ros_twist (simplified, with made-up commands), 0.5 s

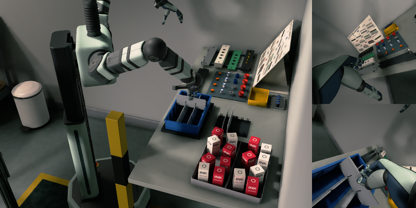R 475 -163 108, -2 7 -100, 29 96 6, 0, tips 13 34 104, 18 46 105, 4 43 105, -11 40 102. L 469 227 345, 0 0 -100, -100 0 0, 81, tips 13 10 103, 18 -89 104, 3 -89 105, -11 -90 102. Base. Camera 114 -1518 1076, 11 80 -58, 99 -16 -3

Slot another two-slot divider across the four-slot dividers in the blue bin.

right_twist: {linear: {x: -0.002, y: 0.003, z: -0.061}, angular: {x: -0.02, y: -0.04, z: 0.00}}
right_gripper: {position: 0.000}
right_thumb: {thumb_x: 0.000, thumb_y: 0.000, thumb_z: 0.000}
right_index: {index_x: 0.000, index_y: 0.000, index_z: 0.000}
right_middle: {middle_x: 0.000, middle_y: 0.000, middle_z: 0.000}
right_ring: {ring_x: 0.000, ring_y: 0.000, ring_z: 0.000}
left_twist: {linear: {x: 0.000, y: 0.000, z: 0.000}, angular: {x: 0.00, y: 0.00, z: 0.00}}
left_gripper: {position: 0.081}
left_thumb: {thumb_x: 0.000, thumb_y: 0.000, thumb_z: 0.000}
left_index: {index_x: 0.000, index_y: 0.000, index_z: 0.000}
left_middle: {middle_x: 0.000, middle_y: 0.000, middle_z: 0.000}
left_ring: {ring_x: 0.000, ring_y: 0.000, ring_z: 0.000}
cmd_vel: {linear: {x: 0.000, y: 0.000}, angular: {z: 0.000}}
